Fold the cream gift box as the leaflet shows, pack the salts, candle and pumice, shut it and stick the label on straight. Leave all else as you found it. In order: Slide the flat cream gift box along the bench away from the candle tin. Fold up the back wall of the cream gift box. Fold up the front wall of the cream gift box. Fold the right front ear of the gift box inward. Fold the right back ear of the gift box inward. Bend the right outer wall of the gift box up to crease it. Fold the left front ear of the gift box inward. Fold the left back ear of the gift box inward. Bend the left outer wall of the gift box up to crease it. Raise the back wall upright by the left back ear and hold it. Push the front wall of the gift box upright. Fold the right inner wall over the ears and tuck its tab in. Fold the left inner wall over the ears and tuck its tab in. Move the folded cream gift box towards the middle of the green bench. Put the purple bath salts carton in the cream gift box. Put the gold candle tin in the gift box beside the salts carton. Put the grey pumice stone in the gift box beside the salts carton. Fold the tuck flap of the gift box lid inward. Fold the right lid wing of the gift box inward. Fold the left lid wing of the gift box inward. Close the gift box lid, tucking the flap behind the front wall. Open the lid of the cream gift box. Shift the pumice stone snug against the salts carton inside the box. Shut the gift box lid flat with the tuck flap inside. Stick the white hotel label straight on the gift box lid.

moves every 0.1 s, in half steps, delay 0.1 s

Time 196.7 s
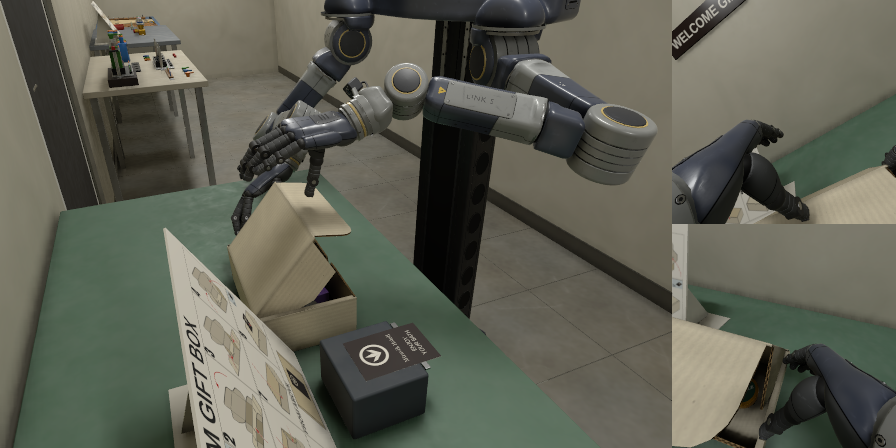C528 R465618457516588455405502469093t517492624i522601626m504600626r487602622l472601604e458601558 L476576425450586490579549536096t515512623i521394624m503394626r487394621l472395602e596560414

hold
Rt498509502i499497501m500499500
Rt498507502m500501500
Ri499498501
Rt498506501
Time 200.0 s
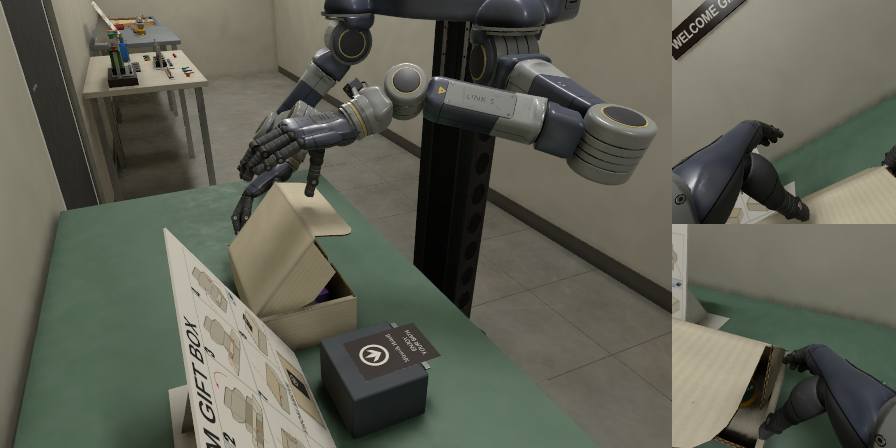C528 R465618457517588455405502469092t517493625i522601626m504599626r487602622l472601604e458601558 L476576425450586490579549536096t515512623i521394624m503394626r487394621l472395602e596560414

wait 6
Rt498506501
hold
hold
Ri499499500m500501500
Rt498505501
Rt498504501i499500500
Rm500501500
Rt498503501
hold
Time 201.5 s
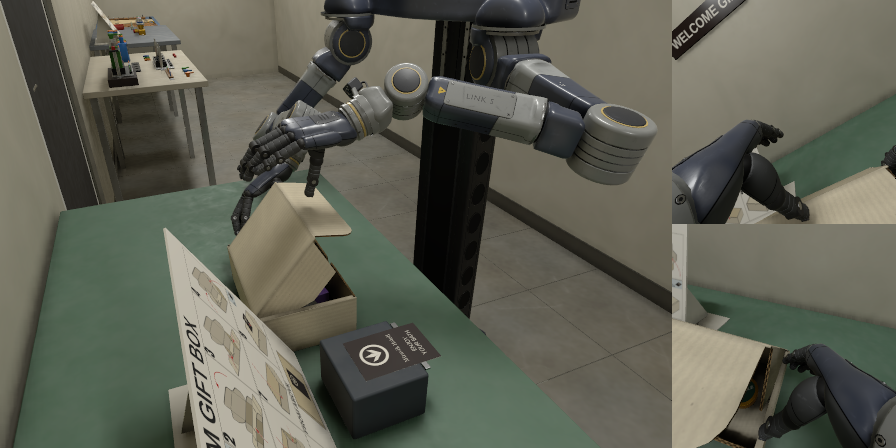C528 R465618457517588455405502469094t517492624i522601626m504600626r487602622l472601604e458601558 L476576425450586490579549536096t515512623i521394624m503394626r487394621l472395602e596560414

Rt498506501i499499500
Rt498510502i499497501m500498500
Rt498512502i499496501
Rt498510502i499497501
Rt498509502
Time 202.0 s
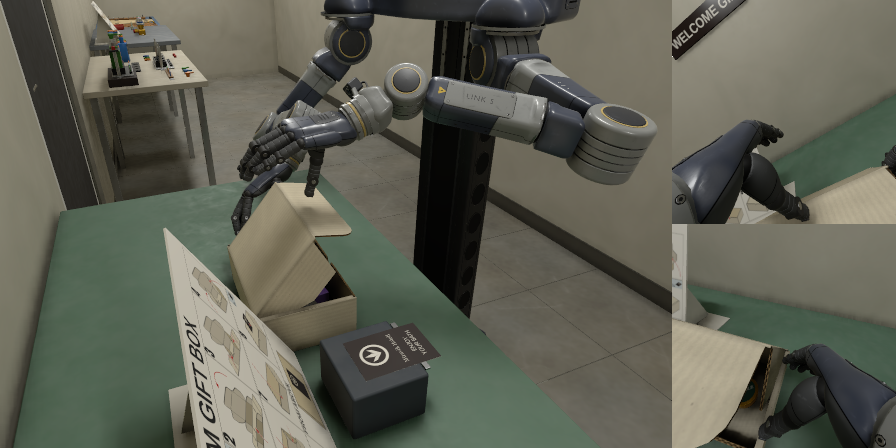C528 R465618458517588455405502469093t517492624i522601626m504599626r487602622l472601604e458601558 L476576425450586490579549536096t515512623i521394624m503394626r487394621l472395602e596560414

Rt498507502i499498501m500501500
hold
Rt498508502
Rt498511502i499497501m500499500
Rt498514502i498496501m500498500
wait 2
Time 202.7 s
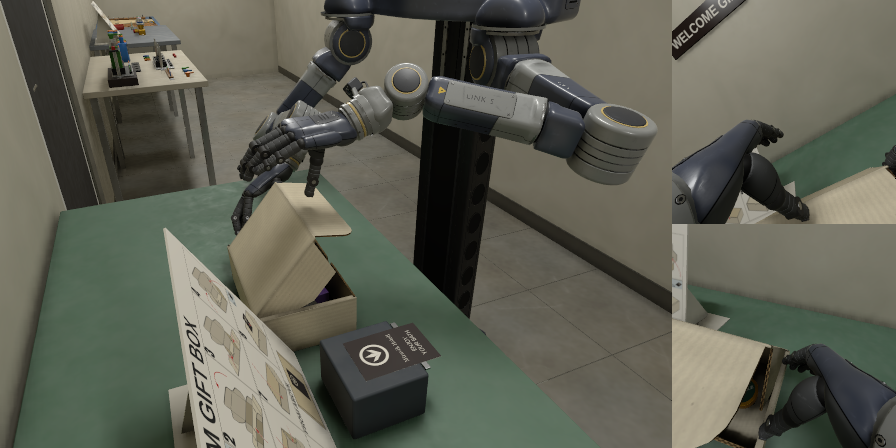C528 R465618458517588455405502469092t517492624i522600626m504598626r487602622l472601604e458601558 L476576425450586490579549536096t515512623i521394624m503394626r487394621l472395602e596560414

Rt498510502i499497501m500501500
Rt498508502i499498500
Rt498507501i499499500m500502500
Rt498506501i499500500
Rt498509502i499499500 L500500500
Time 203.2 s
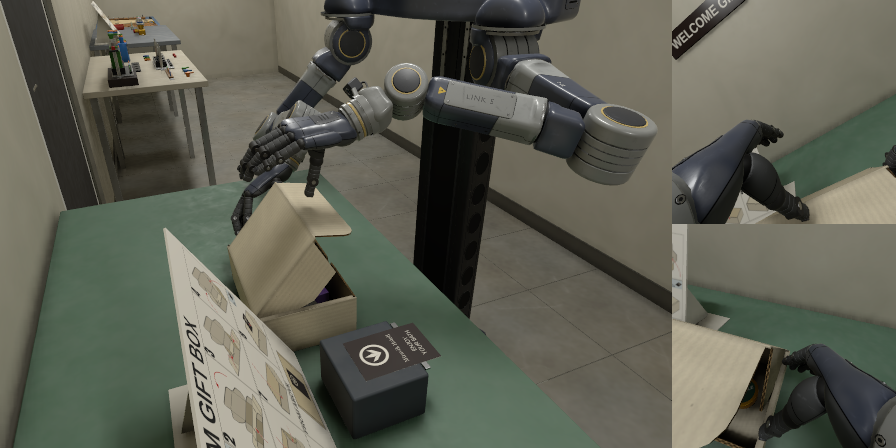C528 R465618457517588455405502469093t517491624i522599626m504599626r487602622l472601604e458601558 L476576425450586490579549536096t515512623i521394624m503394626r487394621l472395602e596560414

Ri499499500
Rt498508502i499499500
Rt498510502i499499500m500499500
Rt499513503i499497501m500498500
Rt499515503i499496501
hold
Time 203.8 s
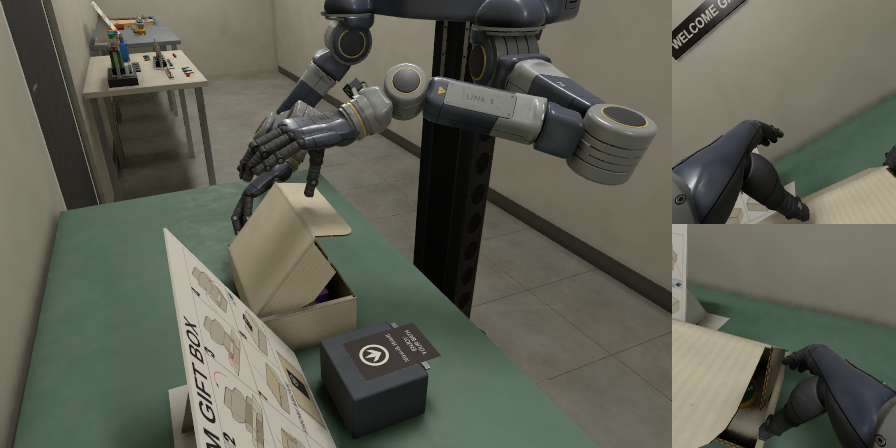C528 R465618457517588455405502469091t517493625i522599626m504598626r487602622l472601604e458601558 L476576425450586490579549536096t515512623i521394624m503394626r487394621l472395602e595560414

Rt498513502i499496501
Rt498511502
Ri499496501
Rt498510502i498497501m500501500
Rt498509502i499498501
Rt498508502
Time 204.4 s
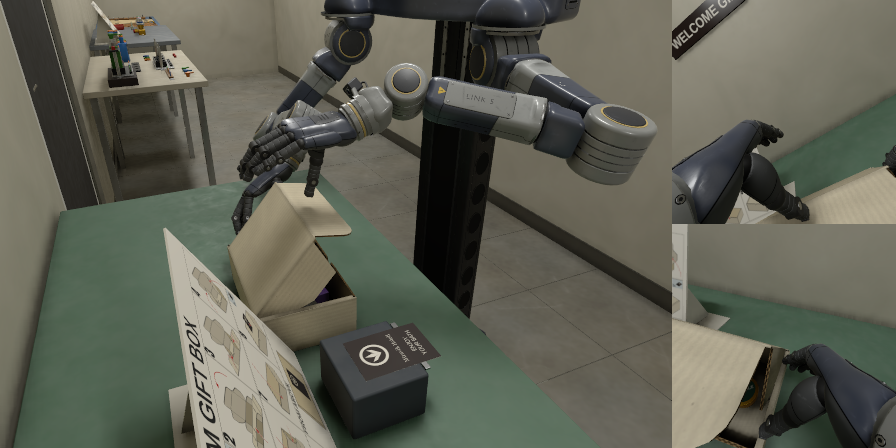C528 R465618457517588455405502469092t517493625i522600626m504598626r487602622l472601604e458601558 L476576425450586490579549536096t515512623i521394624m503394626r487394621l472395602e595560414

Rt498509502
Rt498511502i499497501
hold
Rm500499500
hold
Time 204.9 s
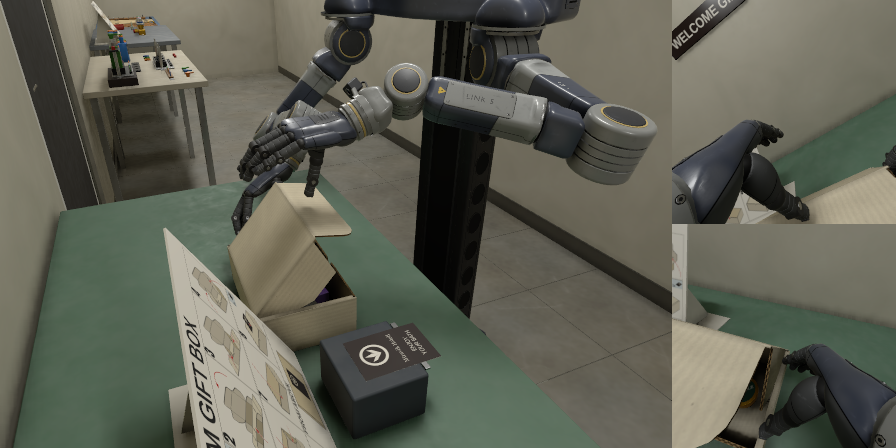C528 R465618458517588455405502469092t517493625i522600626m504598626r487602622l472601604e458601558 L476576425450586490579549536096t515512623i521394624m503394626r487394621l472395602e595560414

hold
Rt498510502m500501500
Rt498508502i499498501
Rt498507501
Rt498508502
Rt498511502i498497501m500499500
Rt498511502
Rt498511502
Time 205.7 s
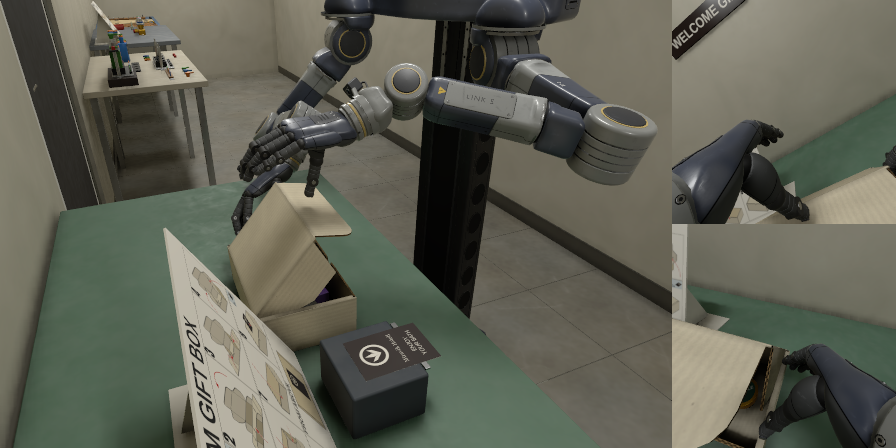C528 R465618457516588455405502469090t517494624i522600626m504598626r487602622l472601604e458601558 L476576425450586490579549536096t515512623i521394624m503394626r487394621l472395602e595560414

hold
hold
Rt498510502
Rt498508502i499498501m500501500
Rt498506501i499499500
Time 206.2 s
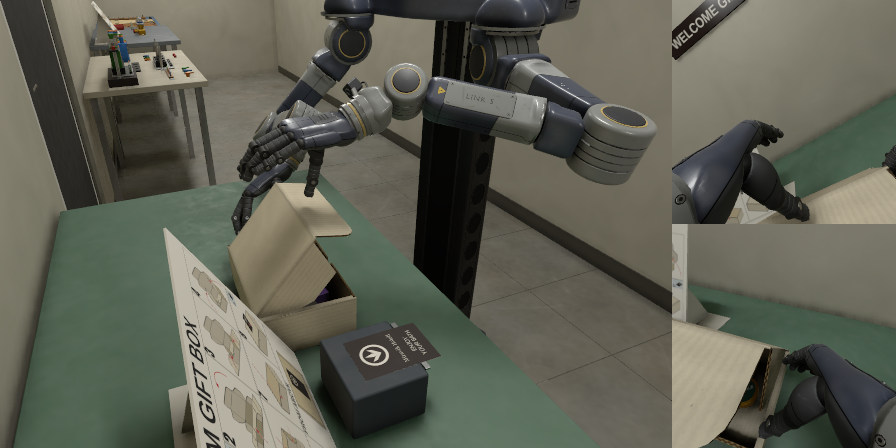C528 R465617457517588455405502469091t517493625i522600626m504598626r487602622l472601604e458601558 L476576425450586490579549536096t515512623i521394624m503394626r487394621l472395602e595560414

Rt498507501i499498500
Rt498510502i499498501
hold
Rt498509502
Ri499498500
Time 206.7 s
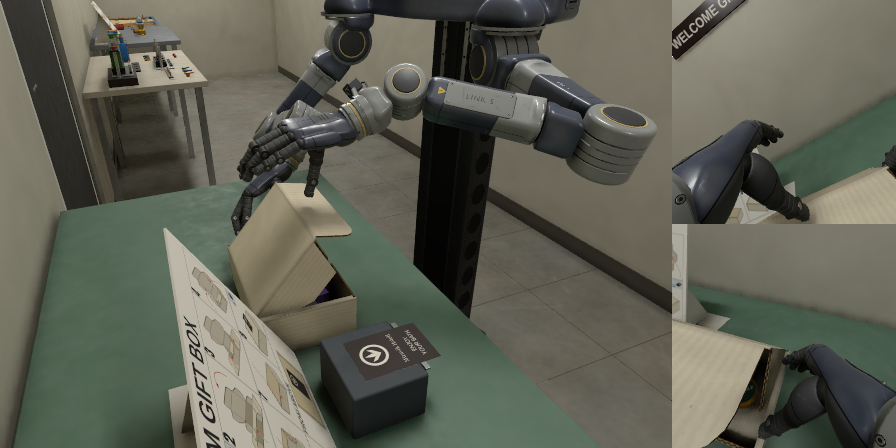C528 R465617457517588455405502469091t517493625i522600626m504599626r487602622l472601604e458601558 L476576425450586490579549536096t515512623i521394624m503394626r487394621l472395602e595560414

Rt498507501i499498500
Rt498506501i499499500
Rt498505501m500501500
Rt498504501i499500501
Rt498503501m500501500
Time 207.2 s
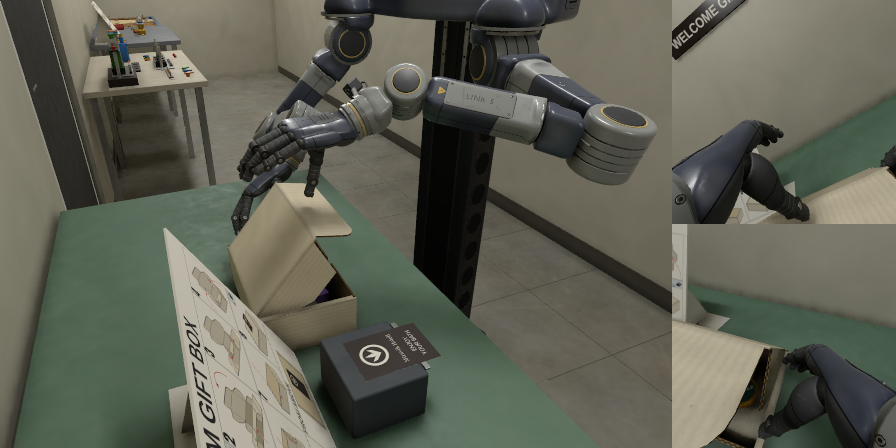C528 R465618457517588455405502469092t517493625i522600626m504599626r487602622l472601604e458601558 L476576425450586490579549536096t515512623i521394624m503394626r487394621l472395602e595560414

Ri499500500m500501500
Rt498506501i499499500 L508500501t500497501i500503501m501503499r500503500l500502501e509490500
Rt498511502i498497501m500498500 L542504508495502498500
Rt498516503i498495501m500497500 L579508514489502495500t500495501i500503501m500503500r500505500l500502501
L596510517489500495500t500493502i500503501l500503502
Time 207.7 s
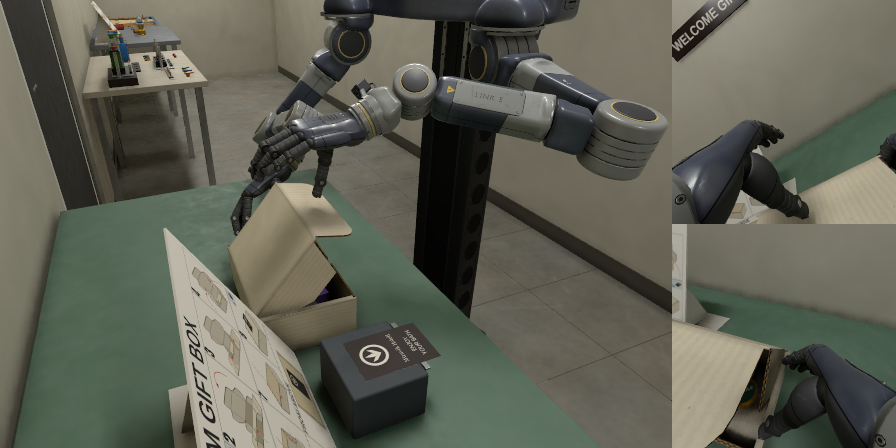C528 R465618457517588455405502469092t517492625i522599626m504599626r487602622l472601604e458601558 L482577426451587488580549534096t515509624i521397625m504397625r487396621l472397603e600559415

Rt498513502i499496501m500499500 L596518517489500495500t500486503i500507502m500503501r500505500l500505503
Rt498509502i499497501m500501500 L588532513494500495500t500495500i500505500m500505500r500506500l500503501e598500559
Rt498506501i499498501 L582546513t500500499i500506500m500508500r500506500l501503502
Rt498506501m500502500 L574560511502502496500t500503499i500506499m500504500r500506500l500505502
Rt498508502m500501500 L562568508t500498499m500505500r500506500l500505502
